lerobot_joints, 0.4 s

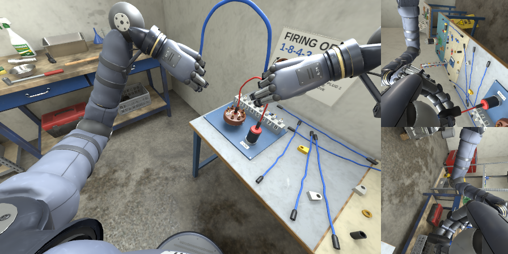R joints 83 49 -56 110 116 -70 -79, 478 -83 403, 54 38 -75, -60 80 -3, 10, tips 15 33 124, 23 58 125, 7 57 125, -10 43 56, -22 41 51. L joints 61 28 -20 106 96 -96 -82, 506 91 403, 58 -45 -68, 64 77 4, 9, tips 16 -34 124, 24 -58 125, 6 -58 126, -10 -43 56, -22 -42 51. Torso joints 705. Base. Camera 125 21 636, 65 16 -74, 24 -97 0
{"right_j1.pos": 83.2, "right_j2.pos": 49.1, "right_j3.pos": -55.9, "right_j4.pos": 110.2, "right_j5.pos": 115.8, "right_j6.pos": -70.0, "right_j7.pos": -78.9, "right_grip.pos": 10, "right_thumb_x.pos": 15.1, "right_thumb_y.pos": 32.6, "right_thumb_z.pos": 124.2, "right_index_x.pos": 23.5, "right_index_y.pos": 58.2, "right_index_z.pos": 125.5, "right_middle_x.pos": 6.7, "right_middle_y.pos": 56.8, "right_middle_z.pos": 125.0, "right_ring_x.pos": -10.4, "right_ring_y.pos": 43.0, "right_ring_z.pos": 55.7, "right_little_x.pos": -21.8, "right_little_y.pos": 41.5, "right_little_z.pos": 50.7, "left_j1.pos": 60.7, "left_j2.pos": 27.6, "left_j3.pos": -20.0, "left_j4.pos": 105.8, "left_j5.pos": 95.8, "left_j6.pos": -95.9, "left_j7.pos": -81.8, "left_grip.pos": 10, "left_thumb_x.pos": 15.6, "left_thumb_y.pos": -33.6, "left_thumb_z.pos": 124.4, "left_index_x.pos": 24.5, "left_index_y.pos": -57.5, "left_index_z.pos": 125.2, "left_middle_x.pos": 6.0, "left_middle_y.pos": -58.5, "left_middle_z.pos": 125.7, "left_ring_x.pos": -10.5, "left_ring_y.pos": -42.9, "left_ring_z.pos": 55.9, "left_little_x.pos": -22.0, "left_little_y.pos": -42.1, "left_little_z.pos": 51.1, "t1.pos": 705.3, "forward.pos": 0.0, "left.pos": 0.0, "turn_left.pos": 0.0}

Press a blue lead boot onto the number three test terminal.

{"right_j1.pos": 83.1, "right_j2.pos": 48.7, "right_j3.pos": -56.0, "right_j4.pos": 109.6, "right_j5.pos": 115.7, "right_j6.pos": -70.1, "right_j7.pos": -79.2, "right_grip.pos": 0, "right_thumb_x.pos": 17.1, "right_thumb_y.pos": 50.6, "right_thumb_z.pos": 118.2, "right_index_x.pos": 21.8, "right_index_y.pos": 49.4, "right_index_z.pos": 122.4, "right_middle_x.pos": 6.0, "right_middle_y.pos": 49.4, "right_middle_z.pos": 121.8, "right_ring_x.pos": -10.2, "right_ring_y.pos": 42.5, "right_ring_z.pos": 55.7, "right_little_x.pos": -21.4, "right_little_y.pos": 41.4, "right_little_z.pos": 50.7, "left_j1.pos": 60.6, "left_j2.pos": 27.5, "left_j3.pos": -20.2, "left_j4.pos": 105.0, "left_j5.pos": 95.7, "left_j6.pos": -95.8, "left_j7.pos": -82.6, "left_grip.pos": 0, "left_thumb_x.pos": 16.3, "left_thumb_y.pos": -51.9, "left_thumb_z.pos": 118.3, "left_index_x.pos": 22.6, "left_index_y.pos": -49.2, "left_index_z.pos": 122.3, "left_middle_x.pos": 6.1, "left_middle_y.pos": -49.7, "left_middle_z.pos": 121.6, "left_ring_x.pos": -10.2, "left_ring_y.pos": -42.6, "left_ring_z.pos": 55.9, "left_little_x.pos": -21.4, "left_little_y.pos": -41.3, "left_little_z.pos": 51.4, "t1.pos": 705.4, "forward.pos": 12.1, "left.pos": 0.2, "turn_left.pos": 1.2}
